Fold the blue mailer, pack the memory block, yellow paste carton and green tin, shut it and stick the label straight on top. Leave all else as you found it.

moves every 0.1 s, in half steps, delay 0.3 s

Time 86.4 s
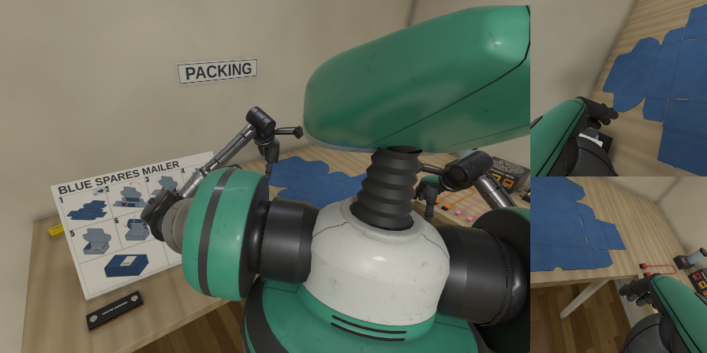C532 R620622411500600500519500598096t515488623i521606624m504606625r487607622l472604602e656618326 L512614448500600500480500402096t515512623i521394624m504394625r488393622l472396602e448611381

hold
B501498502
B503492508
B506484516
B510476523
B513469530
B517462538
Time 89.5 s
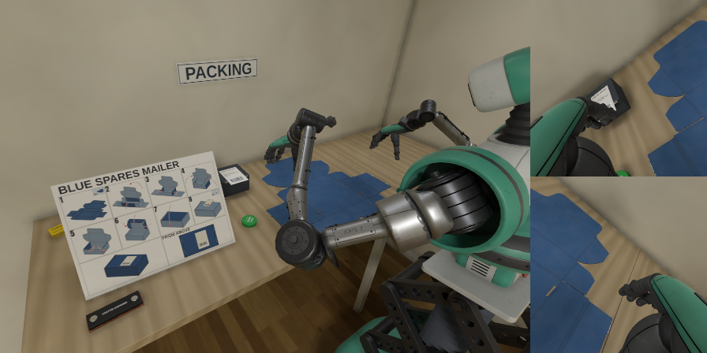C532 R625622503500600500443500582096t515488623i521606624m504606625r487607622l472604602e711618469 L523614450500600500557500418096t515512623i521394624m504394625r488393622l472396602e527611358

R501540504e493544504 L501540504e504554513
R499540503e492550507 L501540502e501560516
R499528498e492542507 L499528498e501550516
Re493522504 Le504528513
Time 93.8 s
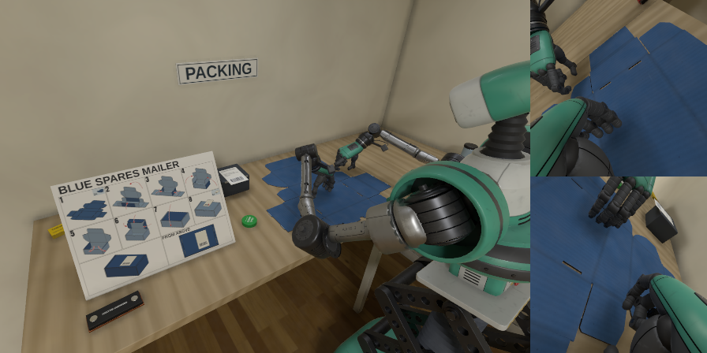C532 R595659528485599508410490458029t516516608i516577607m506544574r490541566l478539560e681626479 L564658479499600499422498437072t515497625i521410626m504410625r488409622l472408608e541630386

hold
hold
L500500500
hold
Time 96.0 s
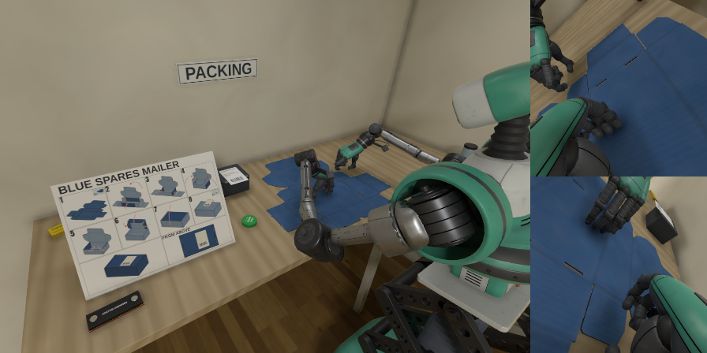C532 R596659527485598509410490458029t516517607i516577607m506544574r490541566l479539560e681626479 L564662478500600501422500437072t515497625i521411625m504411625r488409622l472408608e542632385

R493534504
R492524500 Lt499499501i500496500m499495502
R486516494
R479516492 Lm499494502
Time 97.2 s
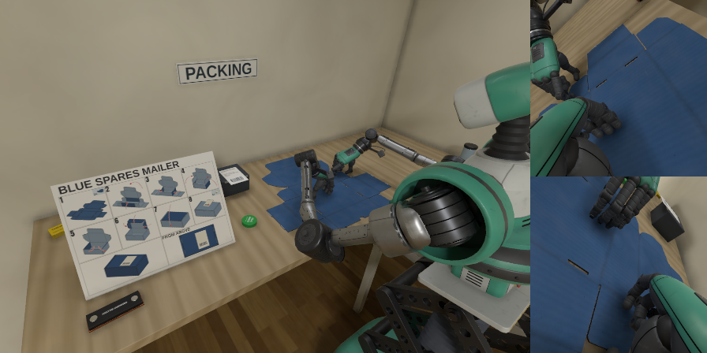C532 R593665526486598510410491458031t515514607i516577607m506544574r490541566l479539560e679628477 L564662478500600502422501437072t515498624i521411626m504411625r488409622l472408608e542632385

R482502491 Lt500497501i500502500m499489502
Rt503506498 Lt500496501i500503500
Li500503501m499488502
Rt504507497 L495538497i500504501
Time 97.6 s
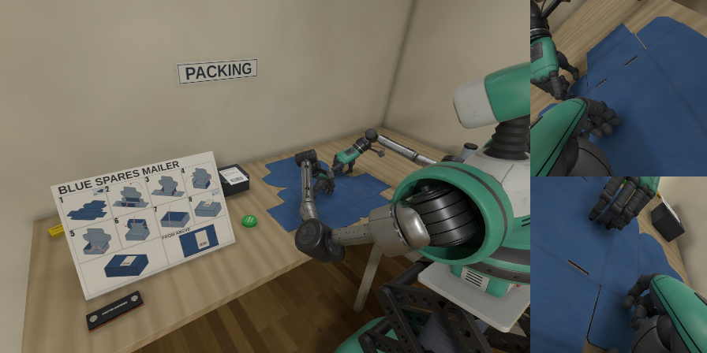C532 R593664525486599510410491458032t514514608i516577607m506544574r490541566l479539560e679628477 L564662479499600501422500437075t515499624i521406625m504412624r488409622l472408608e542632385

R485502492t504508496 Lt500495501m499487503
R488494495 Li500505501
R491482497t504508495 Lm499486502
R486468494 Lt500497500i500503500m499491501
R480462489t503506495 Lt500491500i500505500m499498500
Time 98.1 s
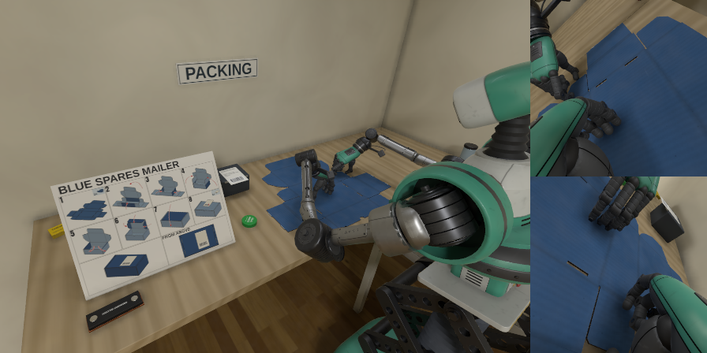C532 R593664525486598509410491458031t515514608i516577607m506544574r490541566l479539560e679628477 L564662479499600501422500437074t515498625i521407625m504412625r488409622l472408608e542632385

R469458482 Lt500483500i500509500m500502500
R459458475 Lt501478500i500512501m500504501
R451464471 Lt501483500i500510501m500502501
R444472467t502499499 Lt500487501i500508501m500501501
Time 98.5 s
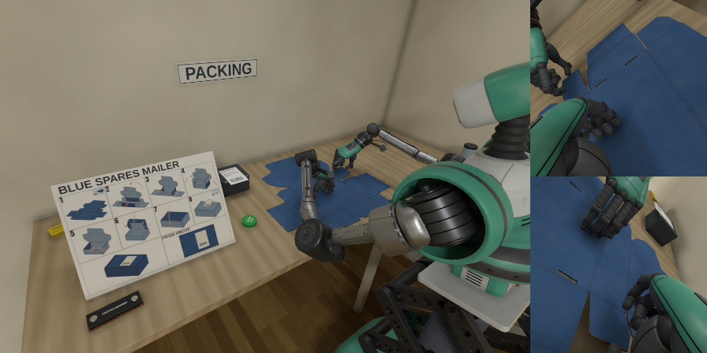C532 R592657525485598509410490458025t517520605i516577607m506544574r490541566l479539560e679626478 L564662479499600501422500437074t515498624i521408625m504412624r488409622l472408608e542632385

R441484466t501496501 Lt500493500i500506500
R439496466t500495501 Lt500496500i500505500m500500501
R442514468t499495501 Lt500498500i500504500m500499500
R447528470t499495501 Lt500499500i500503501
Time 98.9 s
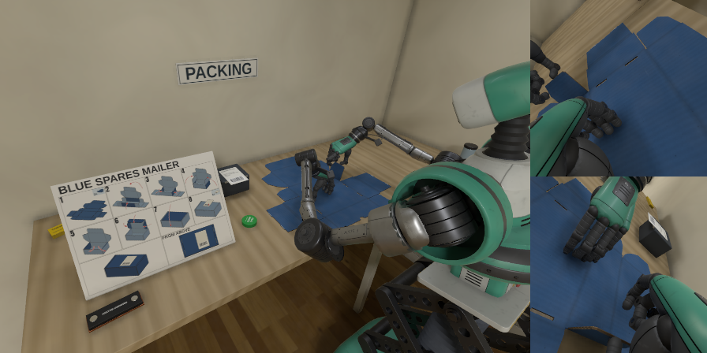C532 R582649518485598509410490458023t519523604i516577607m506544574r490541566l479539560e675625479 L564662479499600501422500437069t515494625i521408625m504412625r488409622l472408608e542632385

R454544474499500498500t498496500
R462554480501500497500t498496500 Lt500501500i500502501
R473550487501502496500 Li500502500m500498501
R484532495501502496500
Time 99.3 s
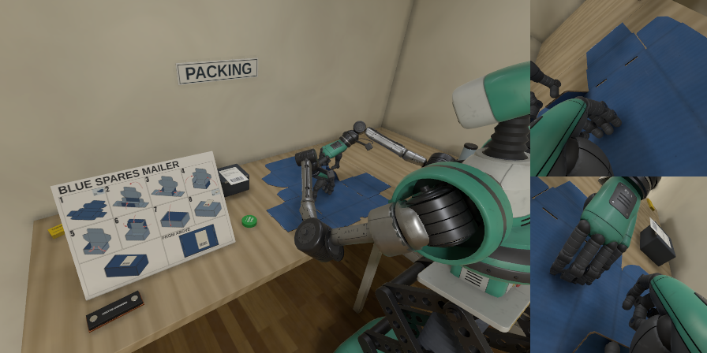C532 R571652511485598509410490458028t518518606i516577607m506544574r490541566l479539560e668626477 L564662479499600501422500437069t515494624i521409625m504412624r488409622l472408608e542632385

R500488506501500497500t499498499
R515446516t499499499
R532426524 Lt500501501
R546430521t500500499
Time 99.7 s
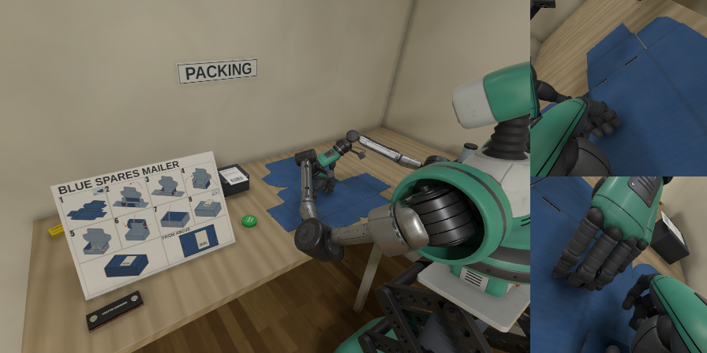C532 R567659508488599510409493459030t516516607i516577607m506544574r490541566l479539560e664627475 L564662479499600501422500437069t515494624i521409625m505412624r488409622l472408608e542632385

R562454504496500499500t501501500
R574482483493500498500 Lt500502500
R587512463493500498500
R590528447491500499500
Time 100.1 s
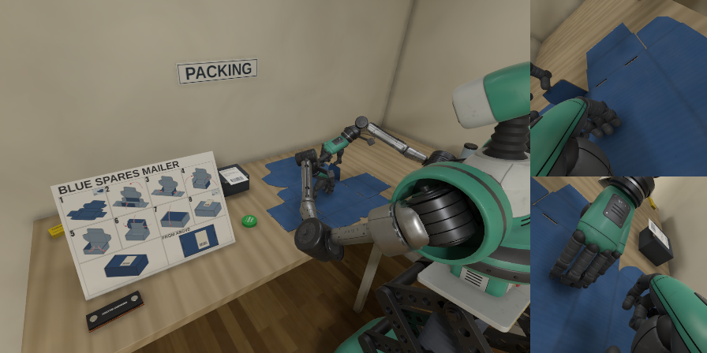C532 R575644511488599511409493458029t515516607i516577607m506544574r490541566l479539560e668624479 L564662479499600501422500437069t515494625i521409625m505412624r488409622l472408608e542632385

R592536440491500497500
R594536440491498497500
R594536440491498497500
R592536438491500497500
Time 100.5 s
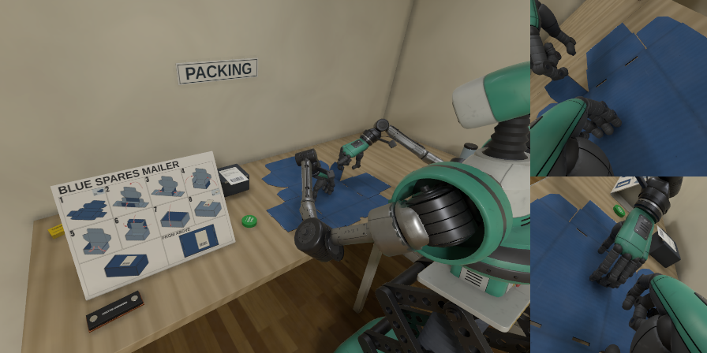C532 R594646502488599506409492459029t516517607i516577607m506544574r490541566l479539560e686629476 L564662479499600501422500437069t515494624i521409625m505412624r488409622l472408608e542632385

R592538438491500497500
R587538442491498497500
R560538458491498499500e573476459
R532540474e542486472
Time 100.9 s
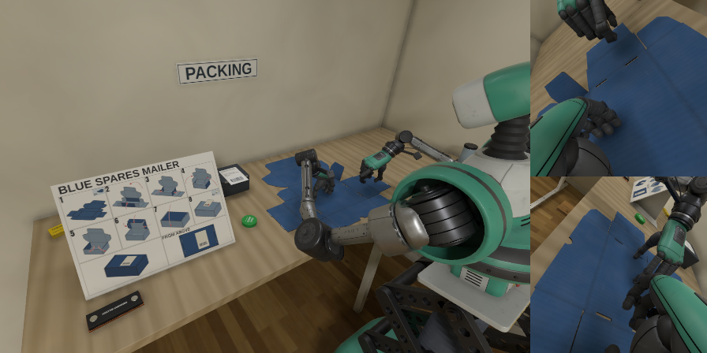C532 R615653488489599501409491460029t516517607i516577607m506544574r490541566l479539560e709632467 L564662479499600501422500437069t515494624i521409625m505412624r488409622l472408608e542632385

R509540487
R494536494
R481522493
R479510492
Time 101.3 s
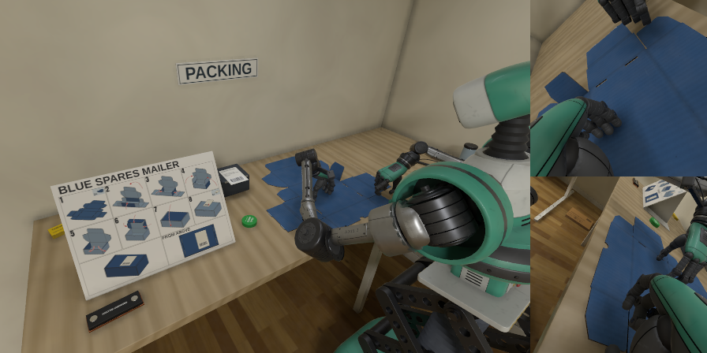C532 R627661479490599497409489459029t516517607i516577607m506544574r490541566l479539560e725628458 L564662479499600501422500437069t515494624i521409625m504412624r488409622l472408608e542632385

R486502494499500498500
R491502499
hold
hold
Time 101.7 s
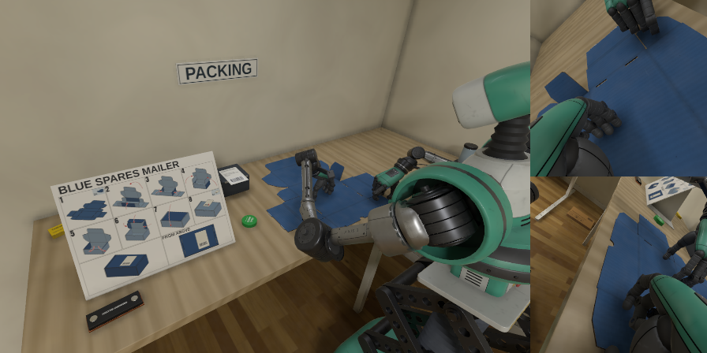C532 R625664478490599497409490459030t516515607i516577607m506544574r490541566l479539560e724630457 L564662479499600501422500437069t515495624i521409625m505412624r488409622l472408608e542632385

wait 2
R495504506
hold
R495504506
hold
Rt499500500
